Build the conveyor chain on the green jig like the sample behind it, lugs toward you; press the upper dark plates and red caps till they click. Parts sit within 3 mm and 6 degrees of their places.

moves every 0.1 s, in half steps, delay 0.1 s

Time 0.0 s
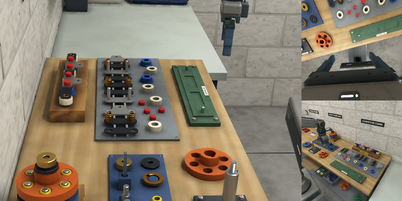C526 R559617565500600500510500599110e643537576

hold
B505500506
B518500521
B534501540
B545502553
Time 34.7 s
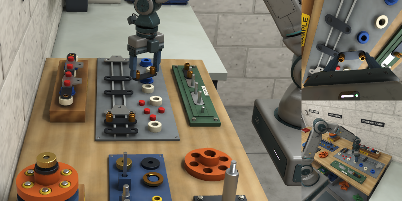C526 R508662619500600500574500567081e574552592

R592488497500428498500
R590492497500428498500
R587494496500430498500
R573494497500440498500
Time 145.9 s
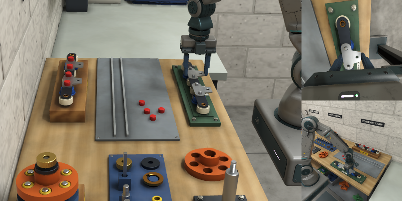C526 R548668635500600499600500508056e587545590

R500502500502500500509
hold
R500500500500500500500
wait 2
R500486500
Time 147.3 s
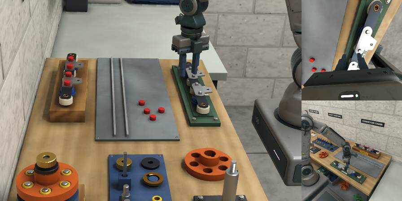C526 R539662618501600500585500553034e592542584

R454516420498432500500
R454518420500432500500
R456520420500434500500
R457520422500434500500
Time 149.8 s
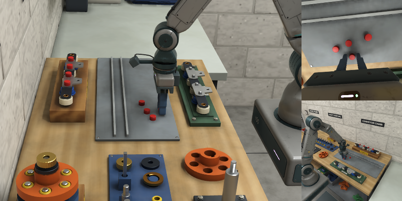C526 R519675581500600500492500600018e575549578

hold
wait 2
R502490501
R507478504
R528468514
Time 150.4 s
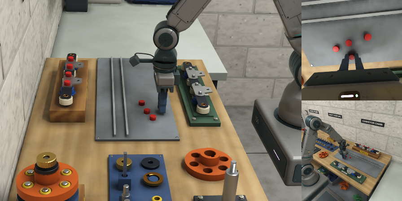C526 R520674581500600500492500600018e576549578

R551462525
R577458539
R591458546
R586464543
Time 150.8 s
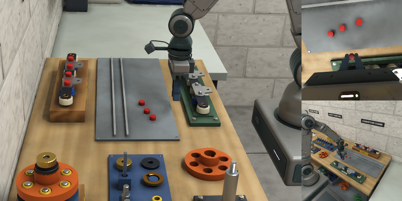C526 R532666588500600500492500600018e588543579

R568472533
R540484521
R519492510
hold
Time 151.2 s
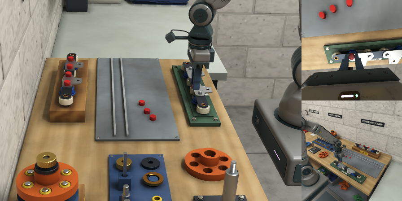C526 R545660594500600500492500600018e603539579

hold
R500500500
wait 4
R506502501
R511504502
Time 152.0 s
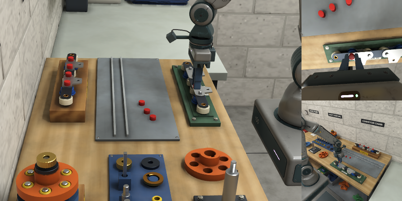C526 R545660594500600500492500600018e604539579

R515506503
R516506500
R510506500
R504506501
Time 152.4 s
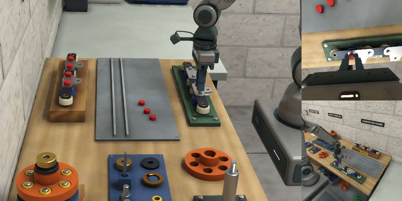C526 R548661595500600500492500600018e605538579

R502510501
R502512500
R500514500
R500514500
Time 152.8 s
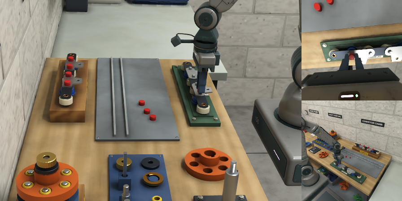C526 R549663595500600500492500600018e604539579

R500512500
hold
hold
R500510500
R500516500
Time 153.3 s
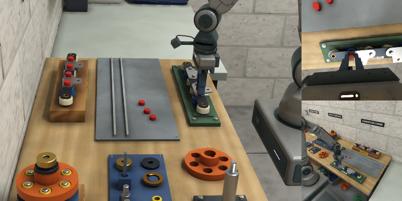C526 R548665595500600500492500600018e603539580

R500520500
R500522500
hold
R500518500
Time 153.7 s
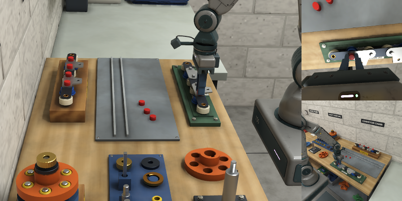C526 R548665595500600500492500600018e602539580

R500510500
R502504500
R502502500
hold
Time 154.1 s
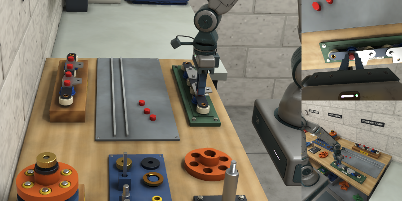C526 R548665595500600500492500600018e603539580

hold
R500502500500500500510
R500502500500500500509
R500502500
hold
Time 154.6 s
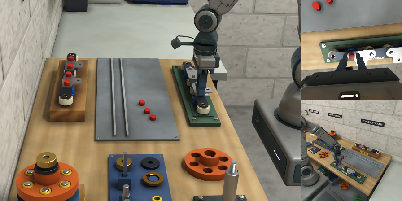C526 R549665595500600500492500600027e602539580

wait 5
R498500500
hold
hold
hold
R500484498
